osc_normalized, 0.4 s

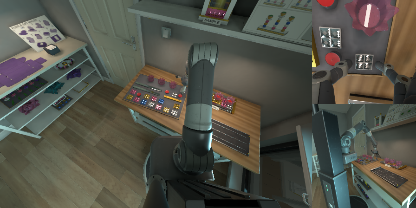R 671 -108 36, 1 0 -100, 93 -36 0, 58, tips 0 -42 176, 30 125 157, 0 39 178, -30 125 157. Camera 9 157 824, 53 0 -85, 1 -100 0

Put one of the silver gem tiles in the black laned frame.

[0.003, 0.001, -0.038, 0.000, 0.000, 0.000, 0.24, 0.000, 0.000, 0.000, 0.000, 0.000, 0.000, 0.000, 0.000, 0.000, 0.000, 0.000, 0.000]
